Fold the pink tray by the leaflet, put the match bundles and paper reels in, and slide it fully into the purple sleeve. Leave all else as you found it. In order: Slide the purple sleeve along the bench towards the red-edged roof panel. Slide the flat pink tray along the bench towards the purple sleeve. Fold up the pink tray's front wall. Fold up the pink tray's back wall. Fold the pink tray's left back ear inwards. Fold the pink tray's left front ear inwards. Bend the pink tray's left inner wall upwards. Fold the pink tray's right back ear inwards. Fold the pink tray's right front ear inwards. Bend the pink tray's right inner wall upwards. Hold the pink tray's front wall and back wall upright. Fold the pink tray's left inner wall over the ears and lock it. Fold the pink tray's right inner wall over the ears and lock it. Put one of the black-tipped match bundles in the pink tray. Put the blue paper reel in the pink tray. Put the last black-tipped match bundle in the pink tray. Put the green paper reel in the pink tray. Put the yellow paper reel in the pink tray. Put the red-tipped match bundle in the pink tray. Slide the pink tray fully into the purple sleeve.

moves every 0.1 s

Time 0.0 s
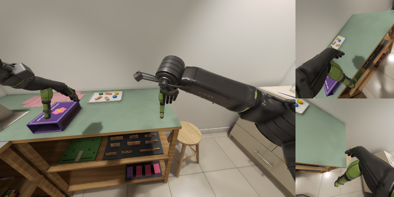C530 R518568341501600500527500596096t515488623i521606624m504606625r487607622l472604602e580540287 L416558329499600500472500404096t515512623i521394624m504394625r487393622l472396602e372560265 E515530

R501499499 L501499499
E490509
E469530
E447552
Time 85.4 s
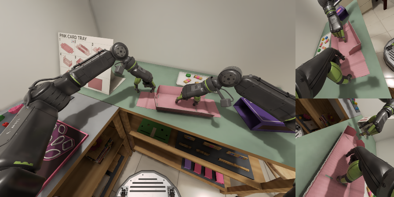C545 R550598337506598520402502520052t513502624i512594624m506544573r490541565l479539559e622565272 L496587349500600500400500503038t516490621i515417619m506457574r490460566l479461560e417559307 E500545

L492521509500500496500t500499492i500501492
L494522507500500497500t500496496i500502499
L496521505500500498500t500490498i501509499m500500498r500500498l500500498
L498519503t500498498i500501500m500499500r500500499l500500499
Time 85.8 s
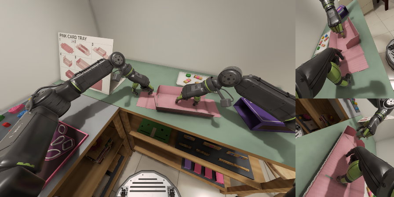C545 R550598337506598520402502520052t513502624i512594624m506544573r490541565l479539559e622565272 L493596352505600500400505503033t515486614i516420615m506456574r490460566l479461559e415566306 E500545

L499514502t500495497i500505497m500500498r500500498l500500499
Lt500492497i500507497m500500497r500500497l501500497
Lt500491498i501509498
Lt500504500i500496500m500500502r500500502l500500502
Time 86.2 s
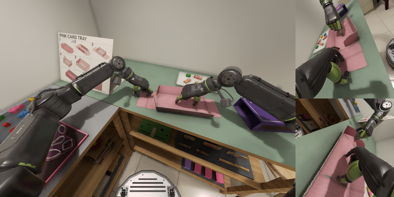C545 R550598337506598520402502520052t513502624i512594624m506544573r490541565l479539559e622565272 L493600352505600500400505503020t515478611i516428612m506456571r490460563l479461556e414567305 E500545

Lt500509500i499491500r500500502l500500502
Li499491499r500500502
L499501500r500500501l500500501
L499502498
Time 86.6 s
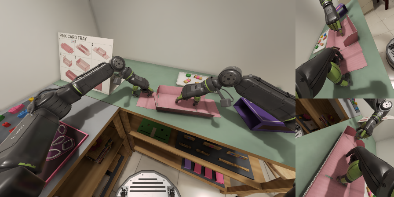C545 R550598337506598520402502520052t513502624i512594624m506544573r490541565l479539559e622565272 L493600351505600500400505503033t515486611i515420611m506456574r490460565l479461559e414567305 E500545

L499504498r500500501
L500504500e497498499
L500504501
L500503502
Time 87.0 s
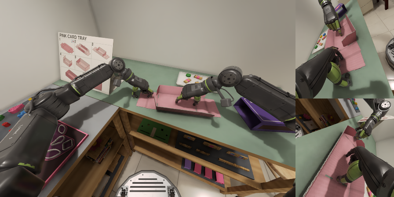C545 R550598337506598520402502520052t513502624i512594624m506544573r490541565l479539559e622565272 L493601351505600500400505503034t515487611i515419611m506456574r490460566l478461559e413567305 E500545

L500504502
L500500501
L500500501
Lt500501500
hold
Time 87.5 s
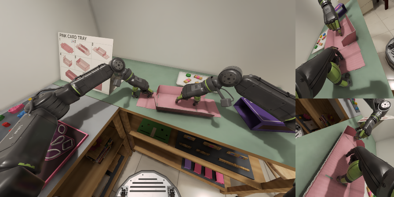C545 R550598337506598520402502520052t513502624i512594624m506544573r490541565l479539559e622565272 L493601351505600500400505503035t515487610i515419611m506456574r490460566l478461559e413567305 E500545

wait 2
L503501501
L506501501
L506501500
L505501500t500499500
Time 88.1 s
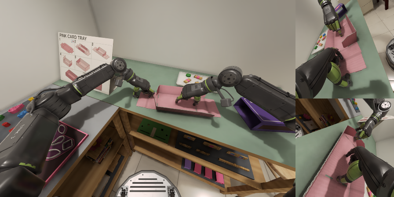C545 R550598337506598520402502520052t513502624i512594624m506544573r490541565l479539559e622565272 L495601350505600500400505503035t515488610i515419611m506456574r490460566l478461559e414567305 E500545

L504501501
L504501501
hold
hold
L503501500t499497499
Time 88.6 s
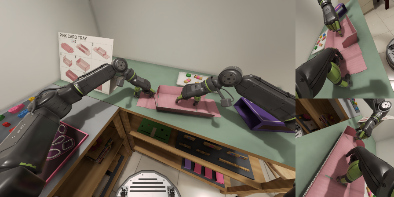C545 R551598337505598520402501520052t513501624i512594624m506544573r490541565l479539559e622565272 L496601350505600500400505503036t515489611i515419611m506456574r490460566l478461559e415567306 E500545

L503499500
L504495501
L504491501
L505489500t500496498
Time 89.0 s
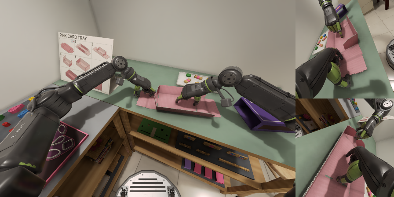C545 R551598337505598520402501520052t513501624i512594624m506544573r490541565l479539559e622565272 L496598350505600500400505503036t515489611i515419611m506456574r490460566l478461559e415566306 E500545

L507488500
L509488500t500495498
L510489499
L512490499
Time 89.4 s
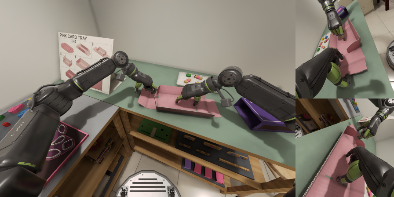C545 R551598337505598520402501520052t513501624i512593624m506544573r490541565l479539559e623565272 L498593350504600500400504503036t515488610i515419611m506456574r490460566l478461559e417564307 E500545

L513491499t500495498
L514494498t500495498
L514496499
L513498499
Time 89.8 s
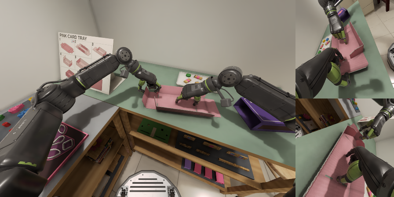C545 R550598337506598520402501520052t513502624i512594624m506544573r490541565l479539559e622565272 L503589349504600500400504503032t515485608i515419611m506456574r490460566l478461559e420561308 E500545

L511499500t500498501
L507500500t500499501
Lt500500501
Lt500500501
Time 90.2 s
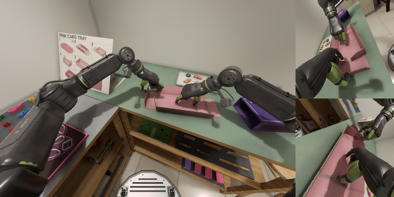C545 R550598337506598520402502520052t513502624i512594624m506544573r490541565l479539559e622565272 L505589348505600500400505503032t515485609i515419611m506456574r490460566l478461559e422561309 E500545

Lt501501501
Lt501501502
hold
L499501502
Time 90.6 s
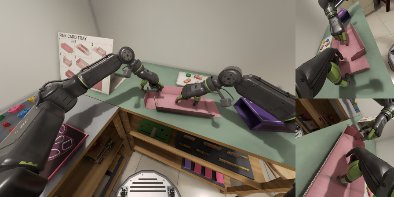C545 R550598337506598520402502520052t513502624i512594624m506544573r490541565l479539559e622565272 L505589348505600500400505503034t515487610i515419611m506456574r490460566l478461559e421561309 E500545

L494498503t501500501
L488496504500499500500
L481500505e487498496
L478507506e485503494
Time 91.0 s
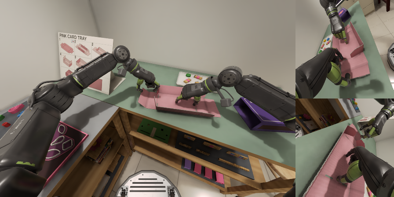C545 R550598337506598520402502520052t513502624i512594624m506544573r490541565l479539559e622565272 L499589349505600500400505502034t516487611i515419611m506456574r490460566l478461559e418561308 E500545

L479515506t500500499e486506494
L484520504
L492522503
L500521502
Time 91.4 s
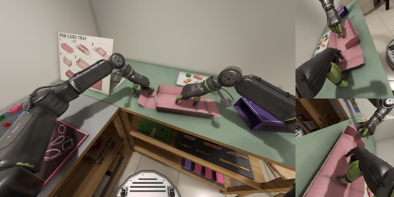C545 R550598337506598520402502520052t513502624i512594624m506544573r490541565l479539559e622565272 L494597350505600500400505502034t516487610i515419611m506456574r490460566l478461559e414564306 E500545

L507515500499500499500
L513508499500500498500
L515500499500500497500
L516494498500500495500
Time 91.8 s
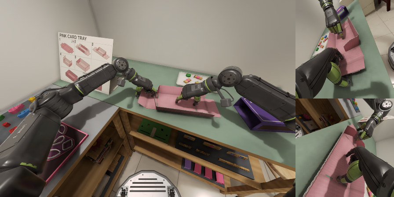C545 R550598337506598520402502520052t513502624i512594624m506544573r490541565l479539559e622565272 L499599349509600500400509502034t516487610i515419611m506456574r490460566l478461559e416567306 E500545

L514486498500500492500
L512479499499500490500
L513476499499500493500
L517476498500500496500
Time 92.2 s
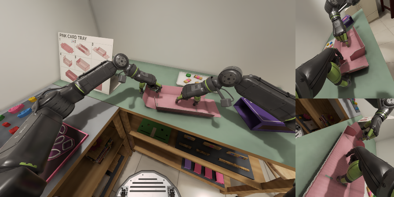C545 R550598337506598520402502520052t513502624i512594624m506544573r490541565l479539559e622565272 L506590348520598499402520502034t516487610i515419611m506456574r490460566l478461559e417568306 E500545

L520481497t499500500
L522489497
L523496498e513492505
L523501497
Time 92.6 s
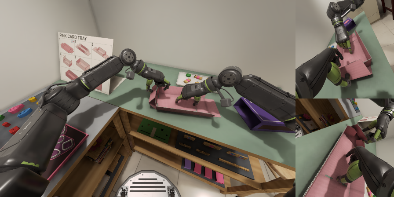C545 R550598337506598520402502520052t513502624i512594624m506544573r490541565l479539559e622565272 L514585347520598500402520502035t515487610i515419611m506456574r490460566l478461559e423564309 E500545

L520504497
L517506498
L513507499t501500500
L509508501t501501501
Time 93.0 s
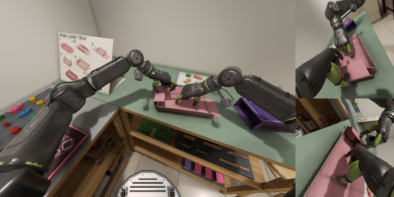C545 R550598337506598520402502520052t513502624i512594624m506544573r490541565l479539559e622565272 L522586345520598500402520502033t514485609i515419611m506456574r490460566l478461559e428563311 E500545

L504508502
Lt501503502
hold
hold
R502515500 L497495502t501504503
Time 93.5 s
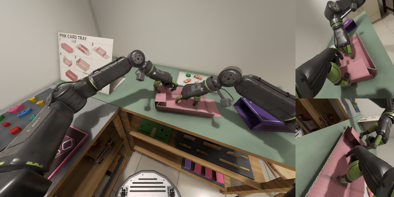C545 R550598337506598520402502520052t513502624i512594624m506544573r490541565l479539559e622565272 L523586345520598500402520502032t515485609i515419611m506456574r490460566l478461559e429563311 E500545

R502511500i503499501r500500501 L495483502t501505503
R501507499t502497500i503499501m500500501 L492476503499500501500
R501503499t501497500i503500501 L489476503500500503500
R500496499t500497500i503500501m500500501l500500501 L487479503500500506500t501500500
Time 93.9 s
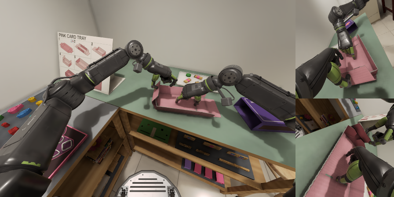C545 R551598336507598518402503520055t515500624i513597624m506543573r490541565l479539559e622565272 L520577345518598500402518502037t516490612i515419611m506456574r490460566l478461559e428558310 E500545

R499487499498501497500t500498500i503499501 L488484501500500508500t500501503i500498504
R499474499498504499500 L499490496500503507500t499500502
R501467500497509500500t500502500i500498500 L511494492501506506500t499501504i500496507
R513471505496513501500t500501500i500499500 L518497490501507505500t499501504i500497505
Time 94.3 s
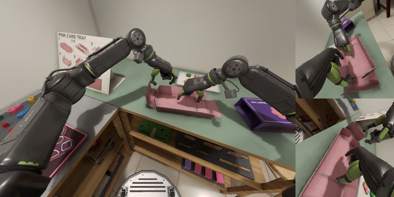C545 R551589336510599514404506526056t515498624i515595625m506543574r490541566l479539560e621561274 L519573344507600499400507506039t515491614i515416616m506456574r490460566l478461559e433551311 E500545

R526478511495514503500t500501500i499499500 L518498491501507505500t500502504i500496505
R537488516494515503500t500501500i500499500 L516501492501507505500t500502506i500497505
R543496519494515503500i500498500 L514504492501507505500t500503505i500497505e519493500
R545498520495515502500t500506501i500494501m500500499r500500499l500500499 L511509493500505504500t498504505i500497504
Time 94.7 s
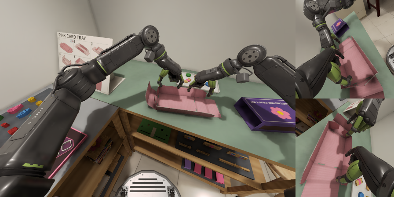C545 R566583342507600503412504547054t515500624i515594625m506544574r490541566l479539560e622559272 L526574341499600500401499517045t515494621i515411623m506456574r490460566l478461559e443548311 E500545

R545499519496515502500t500501500i500499500m500500501r500499501 L508515495t501504503i500496502
R542503518496514502500e502497497 L504523497t500504502
R538509516496513502500m500500501 L501530498501500500500t501504501i500497501
R524518510498508501500l500500501 L499531499t500503500
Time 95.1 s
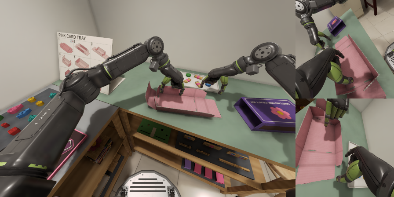C545 R585585350503600495424505564052t515501624i515592625m506543575r490540566l479539559e623558270 L529583340497600500402497519053t515499625i515406625m506456574r490460566l478461559e444553312 E500545

R509525503 L499530499
R502517500 L499526499
L499521499
L499512499
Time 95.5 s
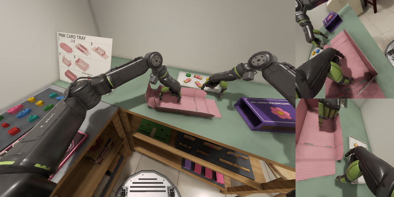C545 R588592351502600495425505566052t515501624i515592625m506543575r490540567l479539560e623561269 L529595339497600501402497519055t515501624i515405626m506456574r490460566l478461559e443560311 E500545

R498499499
L499499499
R499499499
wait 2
R499498499 L499498498
L499497497
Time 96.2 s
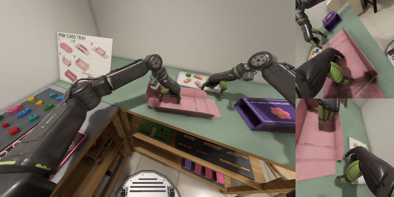C545 R588592351503600495425505566052t515501624i515592625m506543575r490540567l479539560e623561269 L529596339497600501402497519055t515501624i515405626m506456574r490460566l478461559e442561311 E500545

hold
R499498499
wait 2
L499500499
L499505499
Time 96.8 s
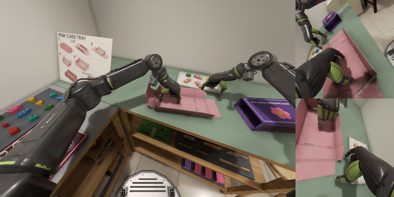C545 R588592351503600495425505566052t515501624i515592625m506543575r490540567l479539560e623561269 L529596339497600501402497519055t515501624i515405626m506456574r490460566l478461559e442561311 E500545

L499510499
L499511499
L498513499
L498515499i501500499
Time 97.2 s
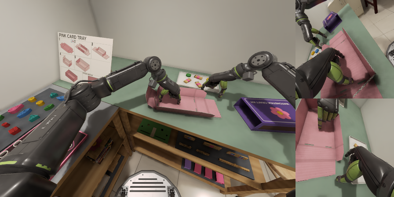C545 R588592352503600495425505566052t515501624i515592625m506543575r490540567l479539560e624561270 L529598339500600501402500519055t515501624i514405626m506456574r490460566l478461559e442563312 E500545

L498517500
L498518500
L497518500
hold
Lt500498501i501501501
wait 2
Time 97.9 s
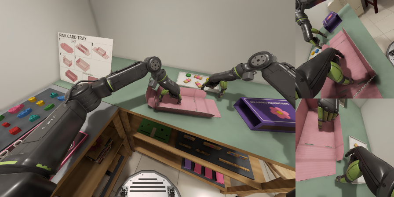C545 R588592352503600495425505566052t515501624i515592625m506543575r490540567l479539560e623561270 L529598340500600501402499519056t515502625i515406625m506456574r490460566l478461559e442563312 E500545

Lt500498500i501501501
hold
R500500498 Lt500497500
R498500486502501501500 L497517500
R495499474505501502500 Li502501501
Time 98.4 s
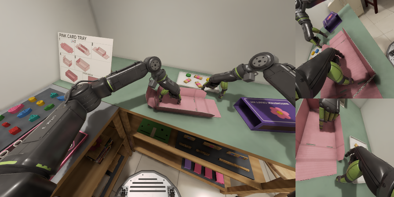C545 R588592349502600496425504566052t515501624i515592625m506543575r490540567l479539560e625561267 L529598339500600501402500519055t515501624i515405625m506456574r490460566l478461559e442563312 E500545

R493499472504501502500
R489500475
R484500481 L497516500
R480500485i500499500
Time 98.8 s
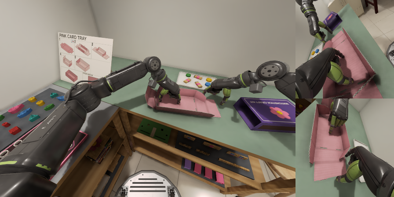C545 R583592338500600500426500567052t515501624i515593625m506543575r490540567l479539560e630559256 L529598340500600501402500519055t515501624i515405625m506456574r490460566l478461559e442563312 E500545

R476500491
R474500496
R475500503i501500500 Li501502501
R478500508
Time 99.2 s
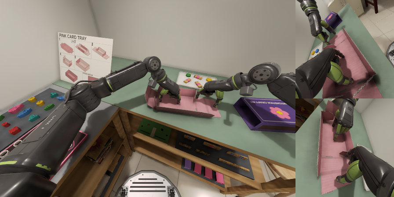C545 R574592335500600500426500567052t515501624i515592625m506543575r490540567l479539560e629560258 L529598340500600501402500519055t515501624i515405626m506456574r490460566l478461559e442563312 E500545

R481500511e494501516 Lt499498501i501503501
R486500513
R490499513i500501500 Lt499497500i501501500
R493500510 Lt500493501i501504501m500500499r500500499l501500499
